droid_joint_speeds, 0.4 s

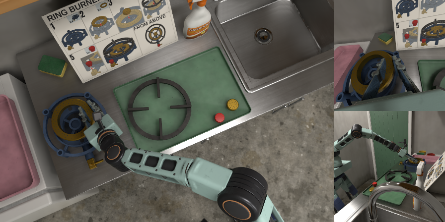R joints 0 55 37 79 69 -31 96, 811 246 1011, 82 9 -56, 12 -99 1, 24. Torso joints 370. Base. Camera 467 139 1983, 18 -12 -98, -55 -84 0

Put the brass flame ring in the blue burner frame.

[0.00, 0.01, 0.00, 0.00, -0.01, 0.01, 0.01, 0.93, 0.000, 0.000, 0.000, 0.000]
